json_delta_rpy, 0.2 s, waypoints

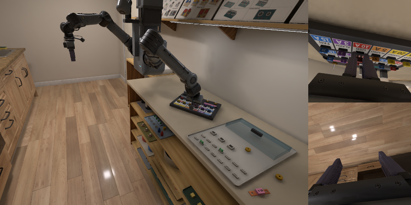R 566 -113 279, 0 0 -100, 0 100 0, 94. L -166 498 55, -51 -32 -80, 53 -85 0, 18. Base. Camera 510 1234 572, -38 -79 -47, -91 41 5

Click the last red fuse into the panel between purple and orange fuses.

{"left": {"position": {"x": 0.0, "y": 0.0, "z": -4.0}, "grip": 0.00}, "base": {"forward": -0.1, "left": 0.0, "turn_left": 0.0}}
